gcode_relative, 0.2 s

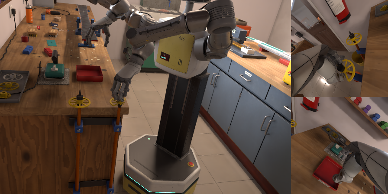R 429 -281 1057, 0 0 -100, 86 -50 0, 63, tips 12 11 134, 25 90 135, 6 91 135, -11 91 131. L 594 69 950, 0 1 -100, -99 -15 0, 37, tips 14 -24 134, 25 -77 135, 7 -78 135, -11 -78 131. Base. Camera 1332 740 1450, -72 -53 -44, -64 76 14

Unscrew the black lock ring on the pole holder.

T1 G91 G1 X0.0 Y0.0 Z0.0 A0.0 B0.0 C0.0 S63.2
T2 G91 G1 X-0.6 Y-0.3 Z0.1 A0.3 B0.4 C-21.3 S37.1
